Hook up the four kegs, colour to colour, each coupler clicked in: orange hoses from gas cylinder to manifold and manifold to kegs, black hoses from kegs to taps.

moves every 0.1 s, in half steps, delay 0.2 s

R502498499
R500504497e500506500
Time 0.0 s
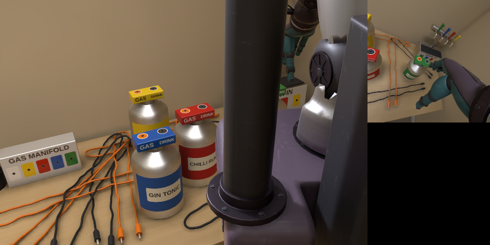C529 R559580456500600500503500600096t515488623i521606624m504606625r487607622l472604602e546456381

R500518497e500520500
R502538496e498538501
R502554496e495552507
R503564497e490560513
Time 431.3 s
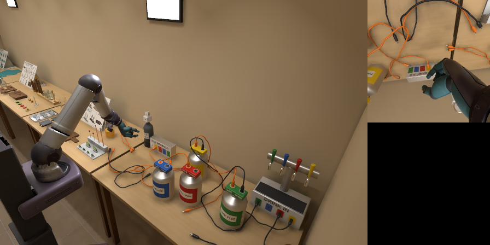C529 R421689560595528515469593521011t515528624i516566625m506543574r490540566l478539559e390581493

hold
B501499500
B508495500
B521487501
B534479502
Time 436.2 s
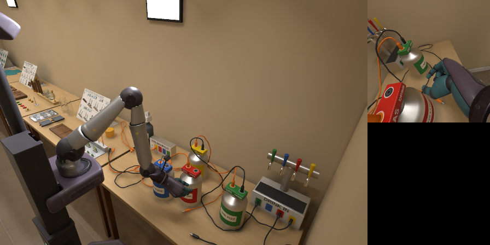C529 R505706453563563546555506417011t515528624i516565625m506543574r490540566l478539559e442591472

R490626512487492515500
R497598525
R502572528497498505500
R502542520
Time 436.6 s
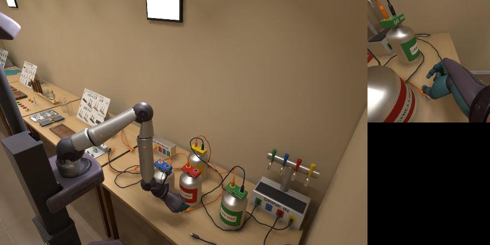C529 R502730450551575542561503421011t515528624i516565625m506543574r490540566l478539559e451610475

hold
R498504502
hold
hold
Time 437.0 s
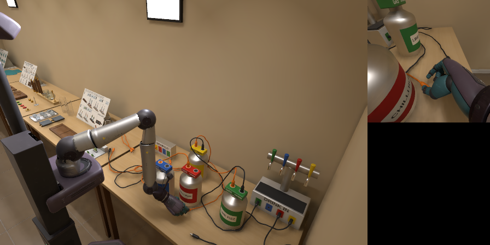C529 R502740454549576542561503421011t515528624i516565625m506543574r490540566l478539559e453618477

hold
hold
R498498500
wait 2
R498506502
R501512504498498500500e498516513
R504522507
R506526507498496500500
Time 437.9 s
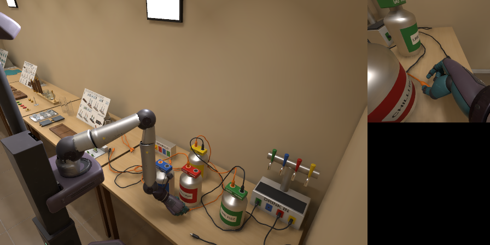C529 R502740454549576542561503421011t515528624i516565625m506543574r490540566l478539559e452618478

R503528505
R503528504
R500528500
R500524500
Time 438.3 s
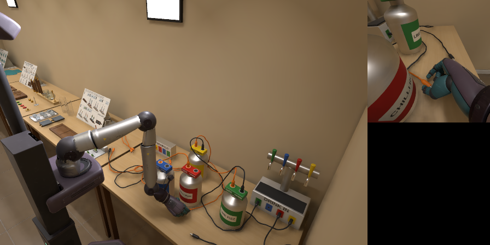C529 R503745456548577542563503422011t515528624i516565625m506543574r490540566l478539559e453623479

R498518498
R498512498
R498508498i499500500
R498506500
